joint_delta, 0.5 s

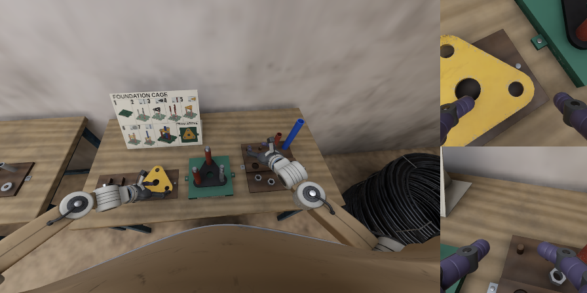R joints -5 19 -30 102 12 -35 107, 449 -197 185, 82 16 -55, 19 -98 -1, 48, tips 0 -33 146, 0 32 147. L joints 6 42 -43 92 -28 -27 142, 340 240 72, 39 -35 -85, -50 -86 12, 80, tips 0 49 146, 0 -48 146. Torso joints 730. Base. Head -5 57. Camera 83 -5 774, 54 -5 -84, -9 -100 0

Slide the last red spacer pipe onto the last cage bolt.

R558444560324630549520501t500500500i500500500 L500500500499501501499501t500500500i500500500 B500500500 E500499
